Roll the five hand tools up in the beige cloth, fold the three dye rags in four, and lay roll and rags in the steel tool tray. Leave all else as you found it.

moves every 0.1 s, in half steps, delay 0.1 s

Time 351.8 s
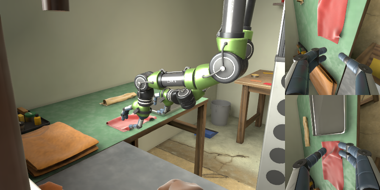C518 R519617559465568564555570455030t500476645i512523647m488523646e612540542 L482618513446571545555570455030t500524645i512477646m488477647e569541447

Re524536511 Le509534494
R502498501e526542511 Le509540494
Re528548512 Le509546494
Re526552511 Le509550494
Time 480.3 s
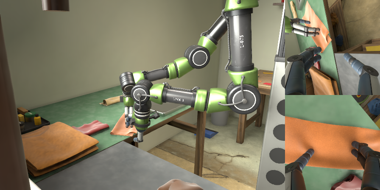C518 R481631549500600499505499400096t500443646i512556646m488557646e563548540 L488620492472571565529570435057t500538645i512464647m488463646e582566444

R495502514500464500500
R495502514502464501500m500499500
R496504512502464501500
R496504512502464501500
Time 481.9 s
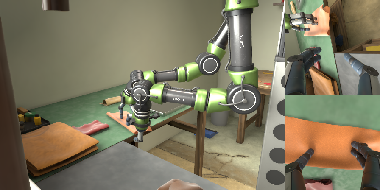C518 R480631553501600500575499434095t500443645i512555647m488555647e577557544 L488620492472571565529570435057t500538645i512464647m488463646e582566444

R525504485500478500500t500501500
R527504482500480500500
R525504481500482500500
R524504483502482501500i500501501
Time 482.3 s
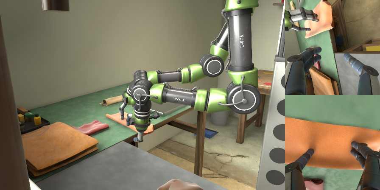C518 R483631551501600500583499444095t500443645i512555647m488555647e582559544 L488620492472571565529570435057t500538645i512464647m488463646e582566444

R520504485500486500500m500502500
R517504490500490500500i500501500
R512504494
hold
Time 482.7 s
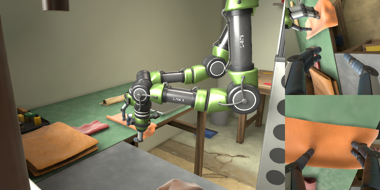C518 R486631548501600500587499450095t500443645i512555647m488556647e585560544 L488620492472571565529570435057t500538645i512464647m488463646e582566444

hold
hold
hold
Ri500501500m500501499
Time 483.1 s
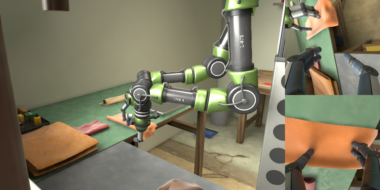C518 R486631548501600500587499451096t500443645i512556647m488556647e586561544 L488620492472571565529570435057t500538645i512464647m488463646e582566444

hold
Rt500499500
Rt500499500m500501500
Rt500500501m500500501
R502502501t500501500
R501502503
R497504505m500499500
R494504508
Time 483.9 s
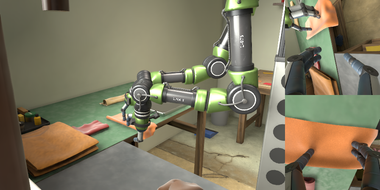C518 R486631548501600500587499451096t500443646i512556647m488557647e586561544 L488620492472571565529570435057t500538645i512464647m488463646e582566444

R492502512t500499500
R491502513i500499500m500498500
R490502515
R491502513i500498500m500498500
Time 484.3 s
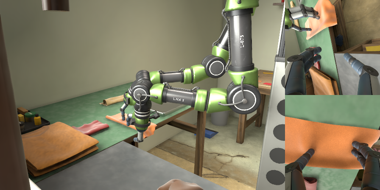C518 R484631550501600500587499451096t500444645i512557647m488557647e584560544 L488620492472571565529570435057t500538645i512464647m488463646e582566444

R492504512t500499500
R495502507
Rt500498500
R501502503
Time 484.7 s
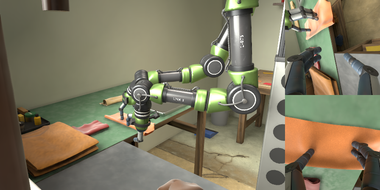C518 R483631552501600500587499451095t500443645i512556646m488556646e583559545 L488620492472571565529570435057t500538645i512464647m488463646e582566444

hold
hold
hold
hold
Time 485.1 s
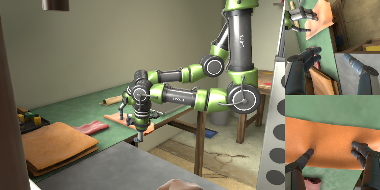C518 R482631552501600500587499451096t500442646i512556646m488556646e582559545 L488620492472571565529570435057t500538645i512464647m488463646e582566444

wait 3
Rt500500499i500498500
Rt500500499m500499501
Rt500501500
R503496499t500506500i500494500m500494500
R506486499t500514501i500487500m500488500
R512474496502500504500i500487501
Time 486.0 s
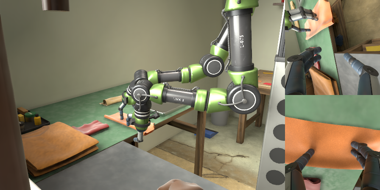C518 R482631552501600500587499451090t500446645i512552646m488553647e582559545 L488620492472571565529570435057t500538645i512464647m488463646e582566444

R528460488505500511500t500513500i500487500m500488500
R545454477511502520500t500503500i500497500m500498500
R564456467517504529500t500509499i500493499m500493499
R576462460521504534500t500503500i500497500m500495500
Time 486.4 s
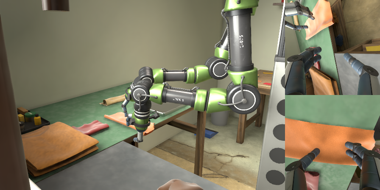C518 R487625550494600503587507450066t500458646i512540647m488543647e589562544 L488620492472571565529570435057t500538645i512464647m488463646e582566444

R581468456523504537500t500503500
R582474455524504539500t500505500i500496500m500496500
R583484453526504540500t500500501i500499500m500499500
R584498451525504541500t500499500
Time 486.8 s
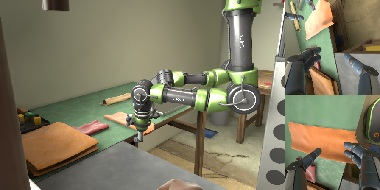C518 R499620543474595517581531451055t500464645i512536646m488537646e610566543 L488620492472571565529570435057t500538645i512464647m488463646e582566444

R584518449525504541500i500501500
R583534446525504541500
R579544445523504540500i500501500
R572544448521504536500
